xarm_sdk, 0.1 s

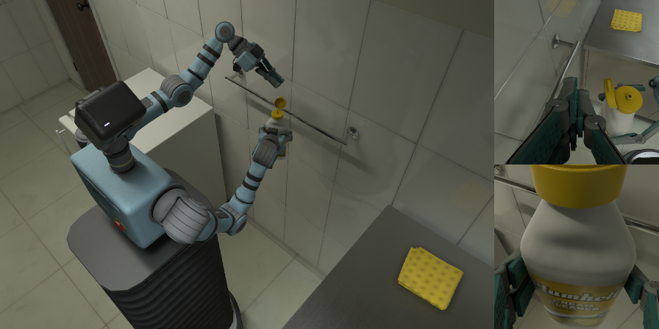R 540 -76 250, 77 45 -46, 50 -86 0, 78. L 595 -22 410, 26 -72 -64, -94 -34 0, 0. Camera -202 -699 1182, 45 48 -75, 69 -72 -5
right.set_servo_cartesian([539.8, -75.5, 249.8, -179.6, -62.8, 29.8])
right.set_gripper_position(551)
left.set_servo_cartesian([595.2, -21.5, 409.9, 179.9, -50.0, -69.8])
left.set_gripper_position(0)

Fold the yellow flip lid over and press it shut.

right.set_servo_cartesian([538.6, -75.9, 251.5, -179.6, -62.9, 29.8])
right.set_gripper_position(482)
left.set_servo_cartesian([594.7, -45.2, 401.0, 180.0, -50.0, -69.9])
left.set_gripper_position(1)
